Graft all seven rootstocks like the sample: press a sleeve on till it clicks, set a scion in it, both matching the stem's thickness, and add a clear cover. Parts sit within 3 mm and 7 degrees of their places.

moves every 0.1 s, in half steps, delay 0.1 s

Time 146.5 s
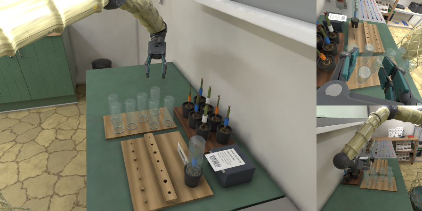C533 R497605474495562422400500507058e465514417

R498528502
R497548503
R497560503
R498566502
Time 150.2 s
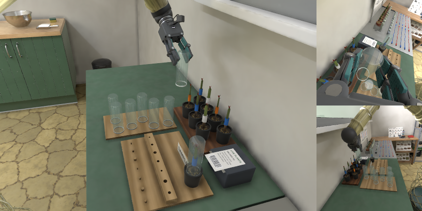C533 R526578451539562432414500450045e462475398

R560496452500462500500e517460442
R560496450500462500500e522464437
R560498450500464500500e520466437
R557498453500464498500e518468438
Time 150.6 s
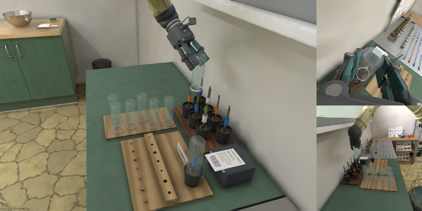C533 R538578441555562444429500430045e465469388

R555498455500462498500
R552498458500462500500
R547498461500464500500
R542500466500464500500e516478436
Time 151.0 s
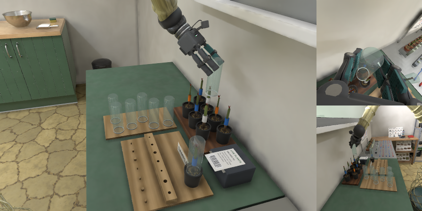C533 R551578430570562464454500411045e469461372

R540502468500464500500e518482434
R543502464500470500500e519488441
R545504463500480500500e519496449
R537508471500490498500e517504467
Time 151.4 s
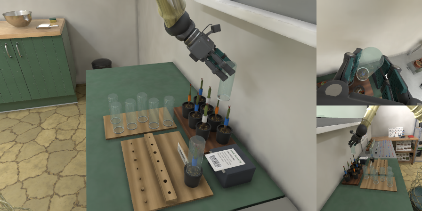C533 R561579423576562480475500403045e474458359

R525512479
R510508490500500500500
hold
hold
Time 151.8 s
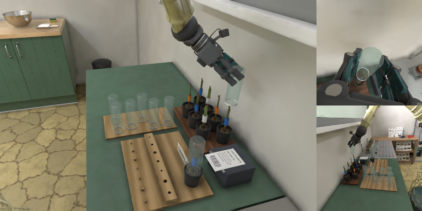C533 R564581420576562481476500403045e475459357

hold
hold
hold
hold
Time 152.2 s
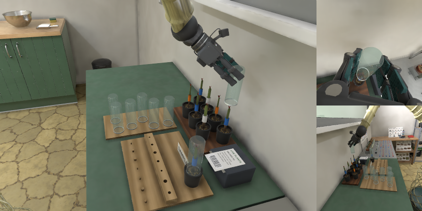C533 R564580420576562481476500403045e475459357

R498498502
hold
hold
hold
R500510500
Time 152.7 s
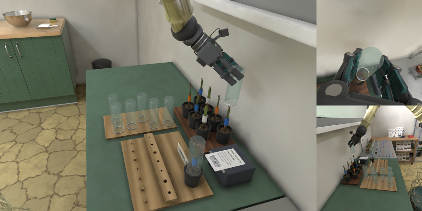C533 R564580420576562481476500403045e475459357

R500524502
R501544504
R501560504e520534523
R502572502e524542524
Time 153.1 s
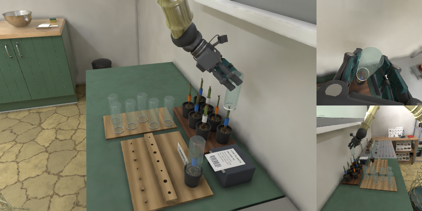C533 R564588421576562481476500403045e477462360

R500574500e521542527
R500572500e518542529
R498566502e517540524
R498550502
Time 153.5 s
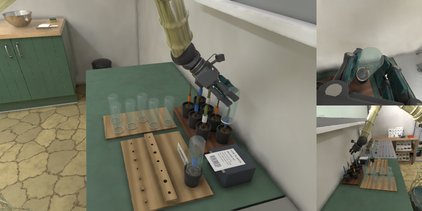C533 R564604421576562481476500403045e481472366

R498530500
R498512500
hold
hold
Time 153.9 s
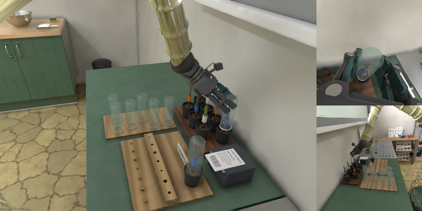C533 R564610421576562481476500403045e483477370

hold
R500506500
R500516498
R498520500
R498518500
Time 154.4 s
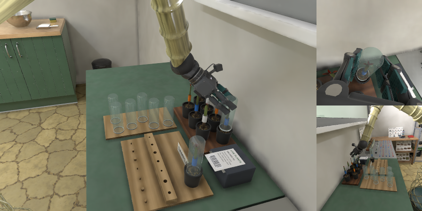C533 R564611420576562481476500403045e484478370

R498516500
R500514500e508512500
hold
R498506500
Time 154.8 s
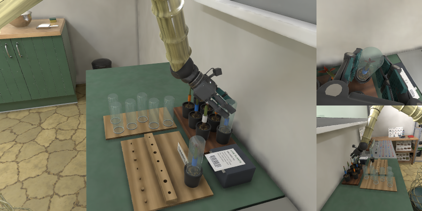C533 R564615420576562481476500403045e485480372

hold
hold
R498500500502500500512
hold
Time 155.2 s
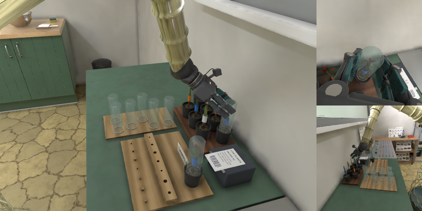C533 R564615420576562481476500403045e485480372

R500496500
R500496502
hold
hold
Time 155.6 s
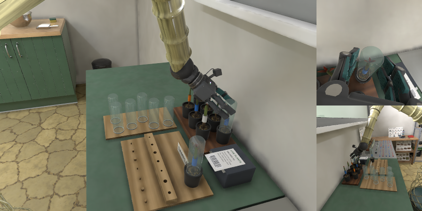C533 R564615420576562482476501403057e485480371

hold
hold
R487490501
R472480506
R446466515
